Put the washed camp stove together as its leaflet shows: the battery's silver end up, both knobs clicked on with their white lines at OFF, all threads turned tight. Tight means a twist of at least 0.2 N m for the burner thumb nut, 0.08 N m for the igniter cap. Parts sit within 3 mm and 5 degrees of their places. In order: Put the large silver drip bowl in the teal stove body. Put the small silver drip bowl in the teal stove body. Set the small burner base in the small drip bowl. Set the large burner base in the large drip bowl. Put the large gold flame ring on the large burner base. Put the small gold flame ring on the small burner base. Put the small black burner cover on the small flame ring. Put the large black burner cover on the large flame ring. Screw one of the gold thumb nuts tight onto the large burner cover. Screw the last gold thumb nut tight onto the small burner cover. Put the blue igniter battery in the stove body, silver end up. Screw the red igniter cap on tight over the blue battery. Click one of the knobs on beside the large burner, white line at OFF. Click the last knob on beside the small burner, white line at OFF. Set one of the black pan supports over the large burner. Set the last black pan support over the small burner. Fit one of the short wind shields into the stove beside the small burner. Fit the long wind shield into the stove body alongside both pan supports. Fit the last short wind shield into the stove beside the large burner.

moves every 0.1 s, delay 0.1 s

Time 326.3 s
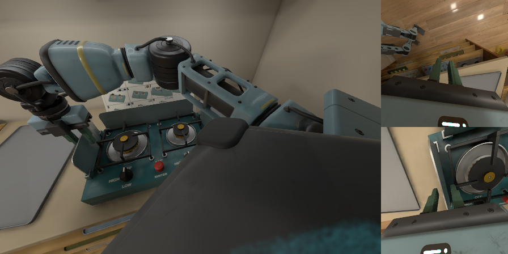C547 R413588312500600502595499530030e487532332 L397567202500600501402499522018e401537129 E446546

R502461500
R508458501500500500540
R524469507500500500540
R540485511499500500540e535488526
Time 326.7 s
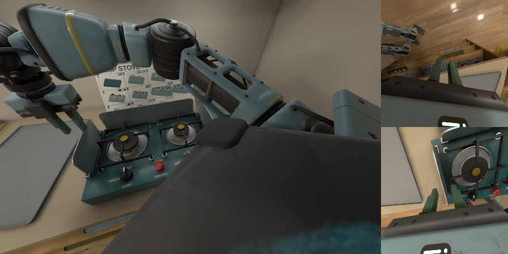C547 R415571312500600502595500530040e489525331 L397567202500600501402499522018e401537129 E446546

R548494514499500500533e544492529
R550496514
R550497513
R549495513
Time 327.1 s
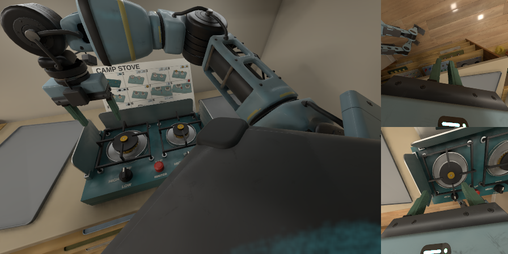C547 R436568319499600502595500530080e506521343 L397567202500600501402499522018e401537129 E446546

R549494514499500499500
R549493514
R549492514
R549491513
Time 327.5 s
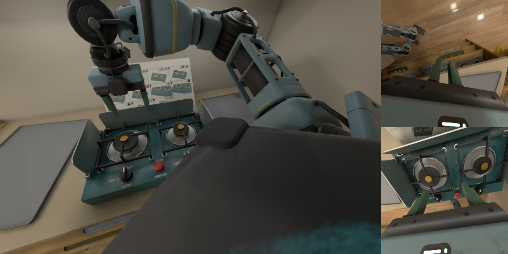C547 R457565325499600501595500530080e527522351 L397567202500600501402499522018e401537129 E446546

R549491513499500499500
R549492513
R548491514e548507500
R546492513
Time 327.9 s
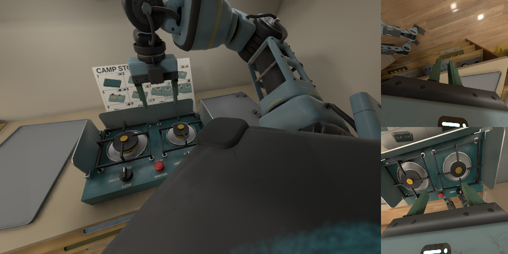C547 R478561331499600501595500530080e548525354 L397567202500600501402499522018e401537129 E446546

R537494510
R526496507
R513498504
hold
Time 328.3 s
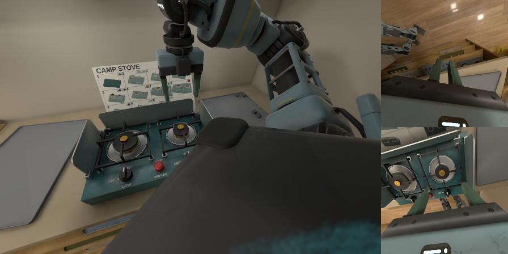C547 R493558336500600500596500530080e563528353 L397567202500600501402499522018e401537129 E446546

hold
hold
R500500500
hold
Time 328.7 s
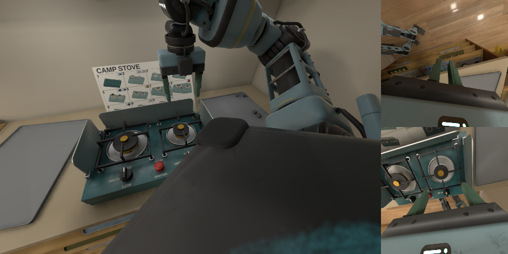C547 R493558336500600500595500530080e564529353 L397567202500600501402499522018e401537129 E446546

hold
hold
hold
hold
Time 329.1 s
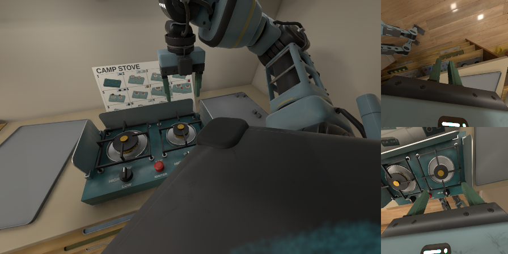C547 R493558336500600500595500530080e564529353 L397567202500600501402499522018e401537129 E446546

hold
hold
hold
hold
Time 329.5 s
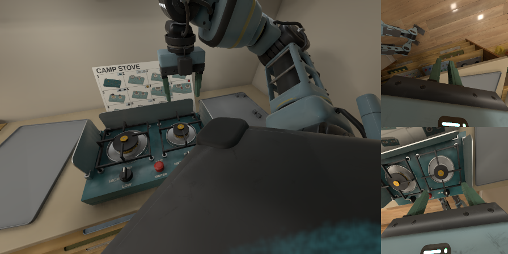C547 R493558336500600500595500530080e564529353 L397567202500600501402499522018e401537129 E446546

done
